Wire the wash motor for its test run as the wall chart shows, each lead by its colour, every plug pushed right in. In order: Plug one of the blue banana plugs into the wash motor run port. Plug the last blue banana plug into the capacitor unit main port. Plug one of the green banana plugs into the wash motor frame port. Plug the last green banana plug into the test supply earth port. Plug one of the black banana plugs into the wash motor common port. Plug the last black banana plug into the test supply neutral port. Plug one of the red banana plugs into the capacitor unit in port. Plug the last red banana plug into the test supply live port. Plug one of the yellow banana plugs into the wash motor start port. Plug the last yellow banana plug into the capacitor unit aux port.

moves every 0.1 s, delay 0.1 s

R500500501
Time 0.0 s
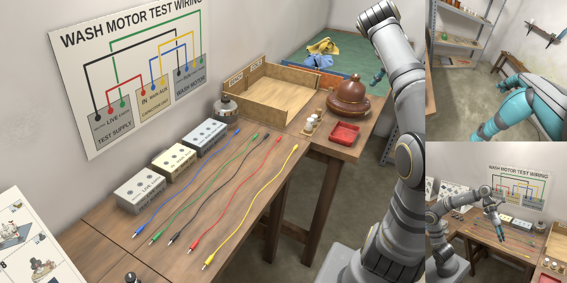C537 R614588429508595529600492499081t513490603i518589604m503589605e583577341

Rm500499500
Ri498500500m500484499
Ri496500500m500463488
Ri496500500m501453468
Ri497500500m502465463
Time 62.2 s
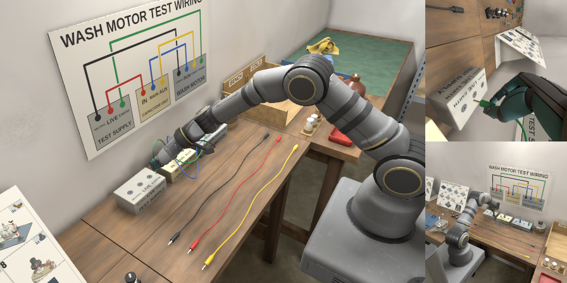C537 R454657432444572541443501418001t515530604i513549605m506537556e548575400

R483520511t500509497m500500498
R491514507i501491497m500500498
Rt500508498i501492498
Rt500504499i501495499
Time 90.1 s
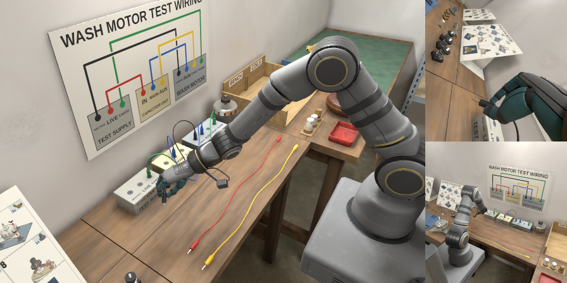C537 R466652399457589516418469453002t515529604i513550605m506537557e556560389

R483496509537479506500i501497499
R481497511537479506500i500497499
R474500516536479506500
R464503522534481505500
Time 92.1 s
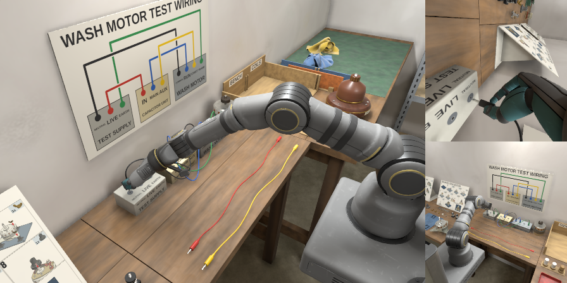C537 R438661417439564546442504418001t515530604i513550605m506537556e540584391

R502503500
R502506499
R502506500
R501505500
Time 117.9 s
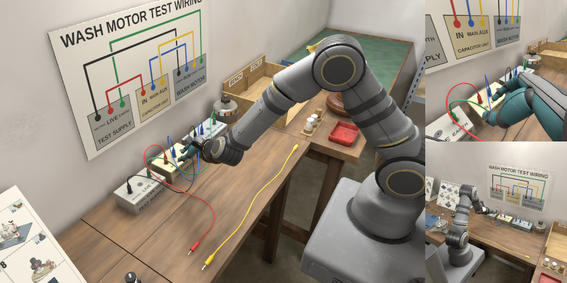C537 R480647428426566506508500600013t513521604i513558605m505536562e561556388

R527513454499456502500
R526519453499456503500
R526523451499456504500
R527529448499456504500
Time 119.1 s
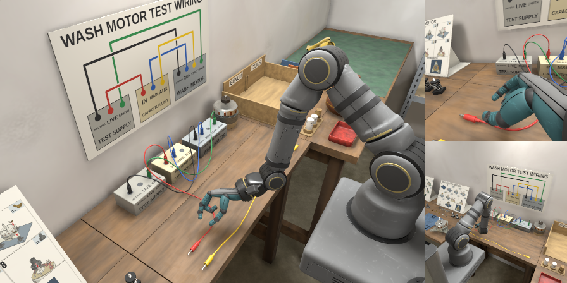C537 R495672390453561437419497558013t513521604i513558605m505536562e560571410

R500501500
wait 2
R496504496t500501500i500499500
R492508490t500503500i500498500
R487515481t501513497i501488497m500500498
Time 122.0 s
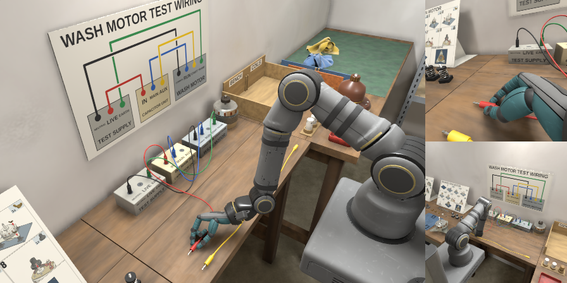C537 R488682381453562437418496558000t513530604i513549605m505536560e551582409

R503465504508495501500t500506499i501495499m500500497
R504459507512492502500t501504499i501496499
R505458508515490503500m500500498
R506461508516490503500
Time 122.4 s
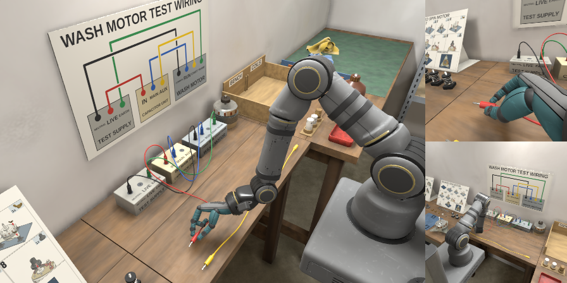C537 R489672382456567441415490552001t514529604i514549605m505537558e556571406

R506465508515490503500i500496499
R505473506512492502500
R503480505508494502500
R502488503505496501500
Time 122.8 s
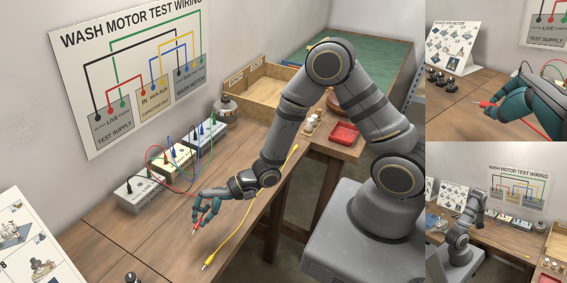C537 R491663384459574447411481542001t514529604i513550605m505536557e561562401

hold
hold
hold
hold
R497497503504497501500
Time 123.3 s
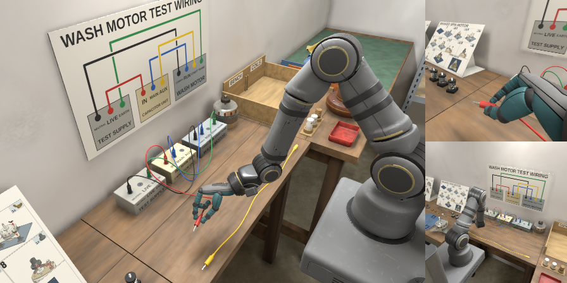C537 R491662384460575448410480540001t514529604i513550605m505536557e562561401

R495494505509494501500
R490490509517489503500
R486487512524485504500
R483484514529481505500
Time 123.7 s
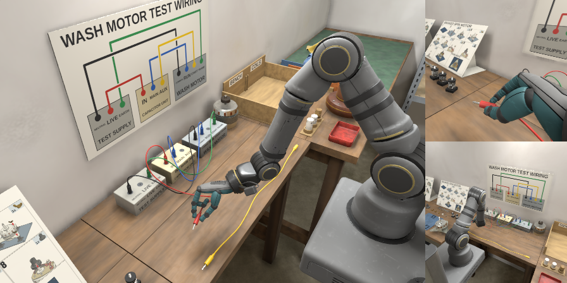C537 R489660387462581455408473529001t514529604i513550605m505536557e563559399

R481482516533479505500
R480481518535478506500
R479481518536477506500
R478481519536477506500t501505499
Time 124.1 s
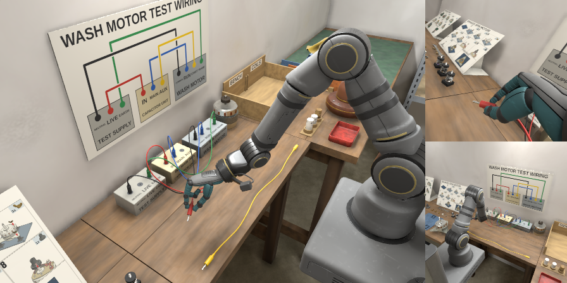C537 R484655391466590474406465501001t514529604i513550605m505536557e564556395

R478481520536477506500t501506499i500495499
R478482520536477506500t501507498i501494498m500501499
R478483521536478506500t501507498i501493498m500501498
R477483522536477506500t501508497i502492497
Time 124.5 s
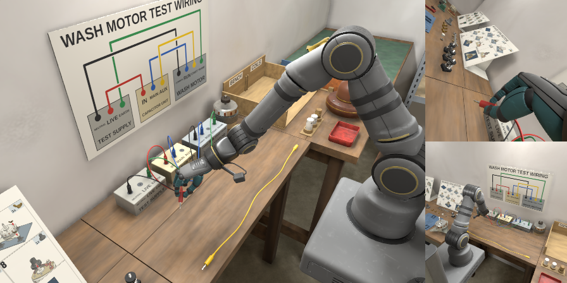C537 R478650398464593500413466465001t515530605i513549606m505537556e564555393

R476483523536477506500t500507498i501493498m500500498
R474484525536477506500i501492497m500500498
R470485527536478506500t500509497i501491497
R460486533533480506500
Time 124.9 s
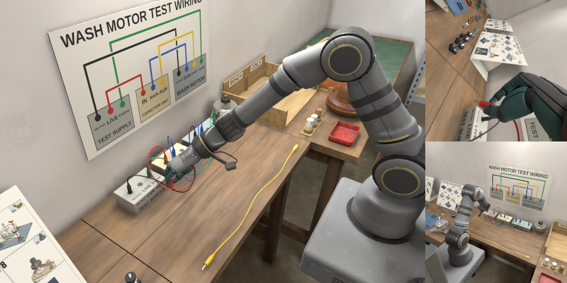C537 R470645406456586525426481435001t515530605i513549605m505537554e562556392

R450488539528483505500m500500499
R440492544521487504500
R439500544514491502500
R450516535508495501500
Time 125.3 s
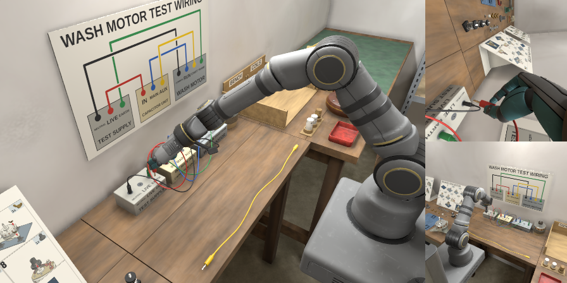C537 R453642420446574540441500419000t515530604i513549605m505538553e553565394

R466533524504498501500
R483544512
R493548506
R499543502
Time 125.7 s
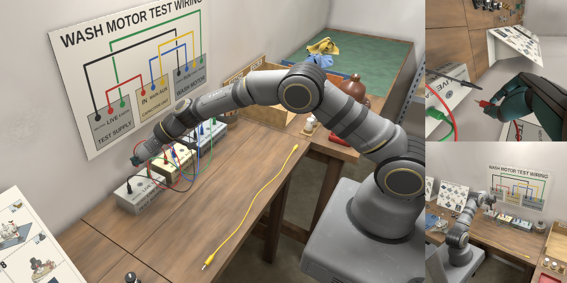C537 R444650426445572541443503418000t515530604i513549605m505538553e545579398

R500534501t500506498i501494498
R501521500t500503499i501496499m500500501
R501511500t498504499m500500502
Rm500500503
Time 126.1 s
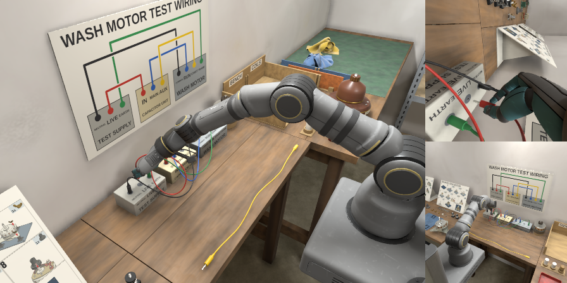C537 R444661426444572541442502418001t515530604i514549605m505537554e544584400

hold
hold
hold
hold
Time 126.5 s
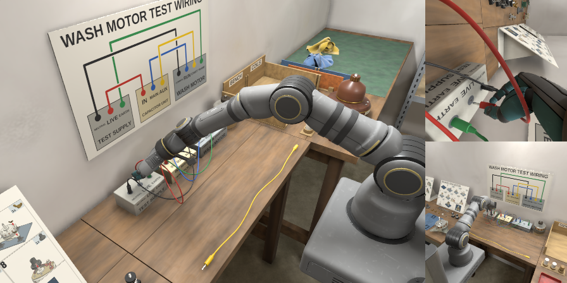C537 R444661426444572541442502418001t513530605i514549606m505537556e544584400

hold
hold
R501500501498500500500
R501500501495500500500
R502501501493500500500
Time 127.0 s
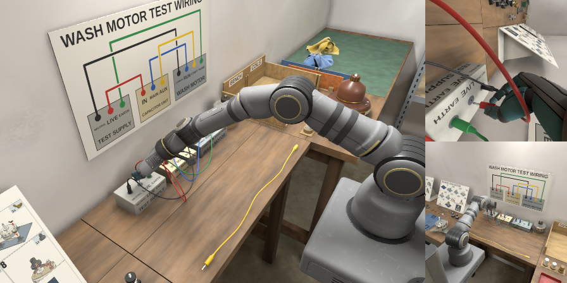C537 R444661426444572541442502418001t513530605i514549606m505538556e544584400

R502501501493500500500
R502500500495499500500
R501499500
hold
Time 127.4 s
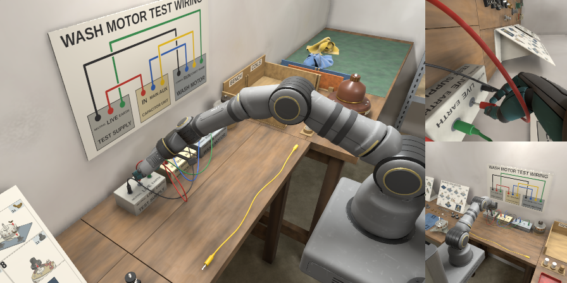C537 R445662426444575536443496418001t513530604i514549606m505538556e544585401

R500499500499500500500
hold
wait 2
R500501500
R500503500
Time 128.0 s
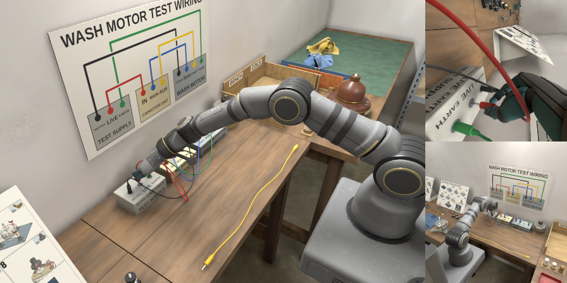C537 R445662426444575535443496418001t513530604i514549606m505538556e544585401

R500505500
R501505500
R501504501
hold
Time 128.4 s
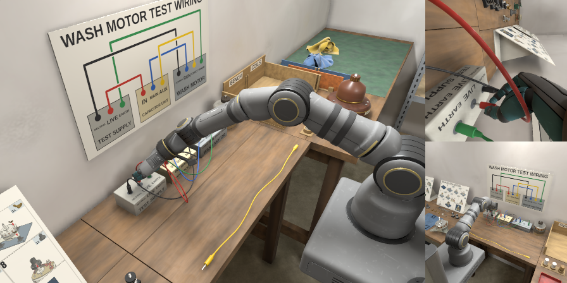C537 R445663425444575535443496418001t513530604i514549606m505538556e544586402

hold
hold
Rm500499501
Rt500502499i500497499m500500502
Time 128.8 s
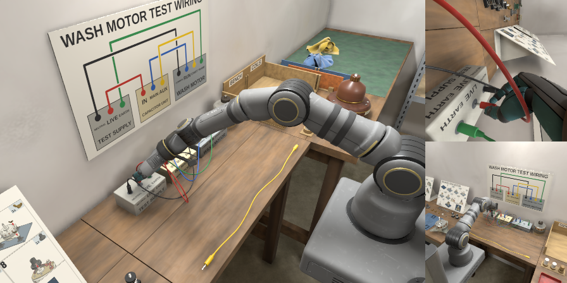C537 R445663426444575535443496418001t513530604i514549606m505537557e544587402

Rt500499500i500501500m500501503
Rt500496500i499503500m500501503
Rt500496500i499503500m500500502
Ri499503500m500500502
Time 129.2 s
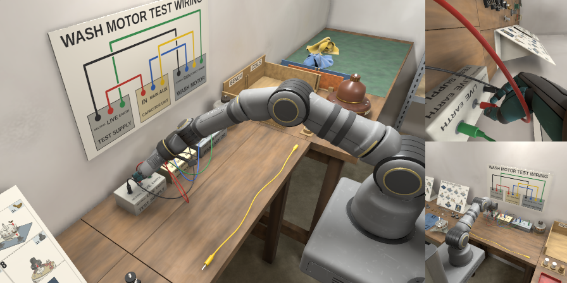C537 R445663426444575535443496418005t513527604i513552606m505538560e544587402

hold
Ri500501500
Rm500499501
R498498502502500500500
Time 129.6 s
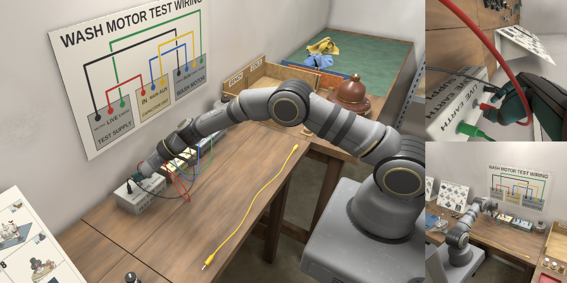C537 R445663426444575535443496418007t513525604i513553606m505537561e544587402

R497497504503500500500
R497497504503500500500m500499501
hold
hold
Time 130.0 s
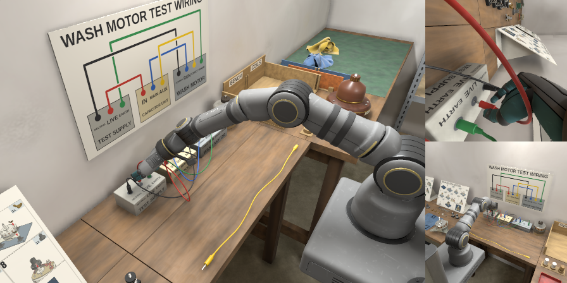C537 R444663427444574537443498418007t513525604i513553605m506536562e543587401

hold
hold
R500499501
R499499501
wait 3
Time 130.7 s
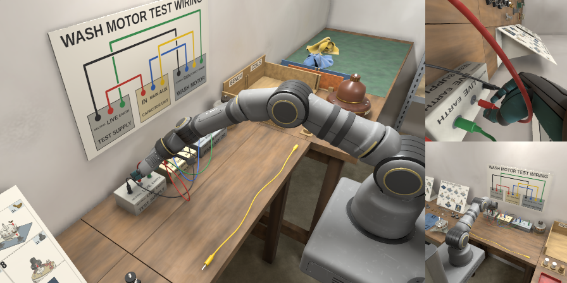C537 R444663427444574537443498418007t513525604i513553605m506536563e543587401

Rt500503500i500497500
Rt500505500i501495500
Ri501494500
Ri501494500
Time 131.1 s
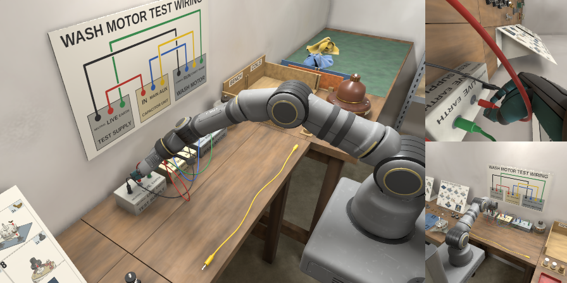C537 R444663427444574537443498418002t513528605i513550606m506536562e543587401

Rt501511497i502488496m500500499
Rt502523491i504477489m500500497
Rt504532485i506470483
Rm500500497
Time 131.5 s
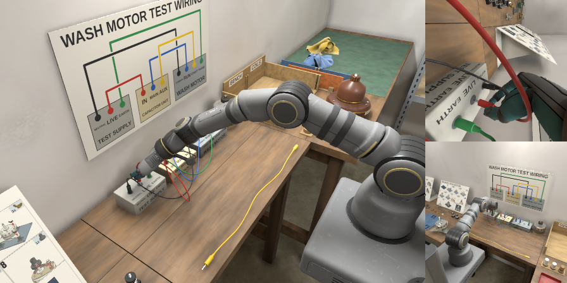C537 R444663427444574537443498418000t513529605i514547606m506536561e543587401

R501499501m500500497
hold
R501500501m500500497
R501502500
R501505500
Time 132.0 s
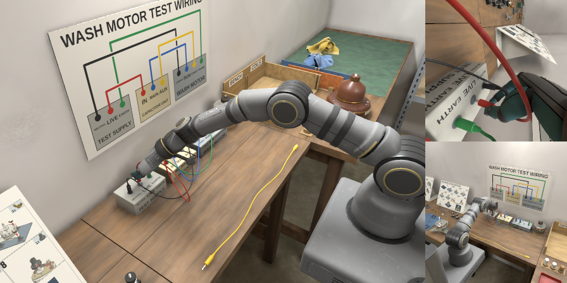C537 R444663427444574537443498418000t513529605i513547606m506536556e543587401

R501509500m500500498
R501512500
R501514501
R501515501t504530485m500501498
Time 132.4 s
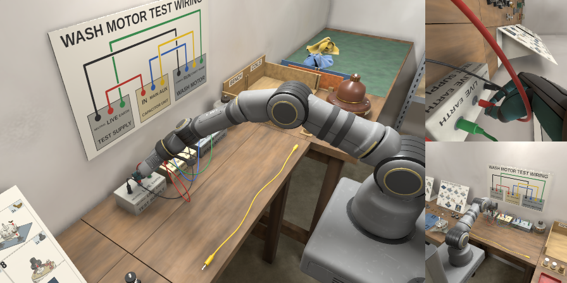C537 R444664427444574537443498418000t512530605i513547606m506537554e543588401

hold
R501511502
hold
hold
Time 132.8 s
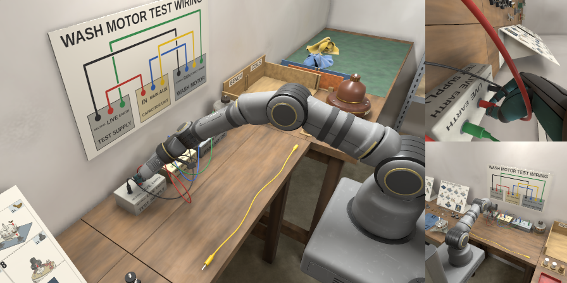C537 R444666426444574537443497418000t510530604i513548606m506538553e543589402

hold
R500503501t505526488i505473486m500500501
R500500501t504513495i503487494m500498503
Rt502497500i500503499m500500505
R501499500t502491500i499509499m500500505
R505494497t501490500i498510499m500500505
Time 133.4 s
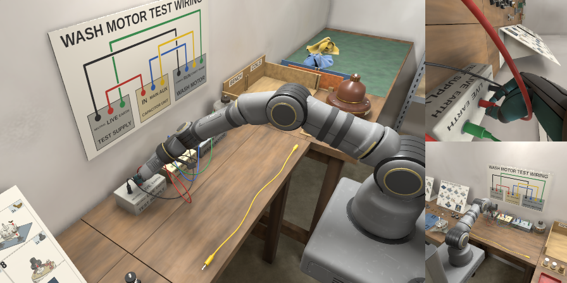C537 R444667426444574537443498418004t512527604i514552605m506537557e543589402

R510485494t501492500i498509500m500500502
R518469491501500501500t500497500i499506500m500500502
R527458492501501502500m499500502
R546456500503502506500i500499500
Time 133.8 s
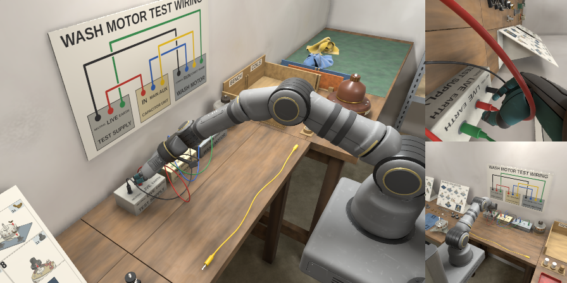C537 R448660424444573538442498418016t513520604i512561605m506537561e546580401

R564463511506503511500i500497500m500500502
R580472520508504514500m500500501
R587479525509505516500
R589486529508510515500
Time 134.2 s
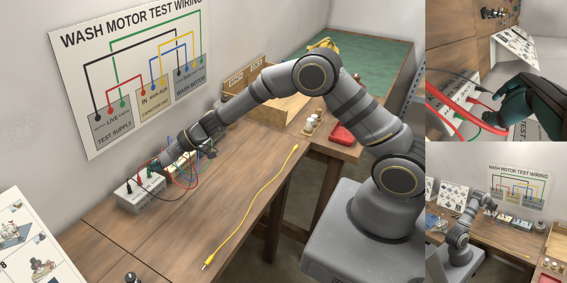C537 R468649428437563544440496420014t513521604i512558605m505536562e561563403

R589493533505515513500
R587501537502522511500
R586507540500527509500
R584511541498531508500
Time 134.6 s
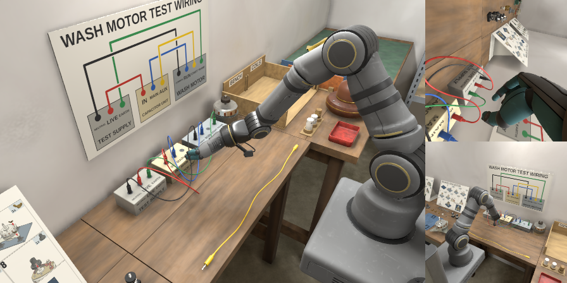C537 R494648438439554558427491432014t513521604i512558605m505536562e572556403

R583513542497532507500
R583515542496533506500
R582516541495534504500
R581517540495536502500
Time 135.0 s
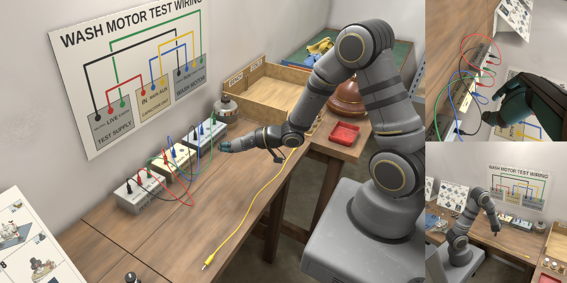C537 R517652449454552572412484456014t513521604i512558605m505536562e578556407

R581518539494538500500
R580520538494540497500
R578521537493541495500
R575521536493541494500
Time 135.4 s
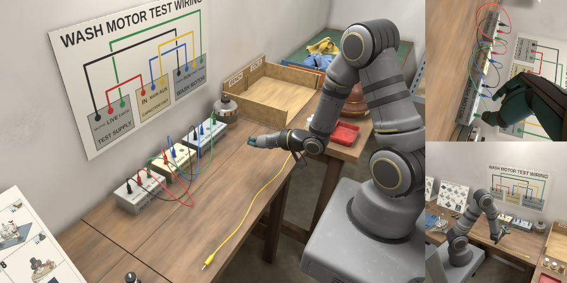C537 R545658462489558581402483499014t513521604i512558605m505536562e581557410

R572523535492541493500
R561526533493539493500
R548529530493537493500
R532527523495530494500
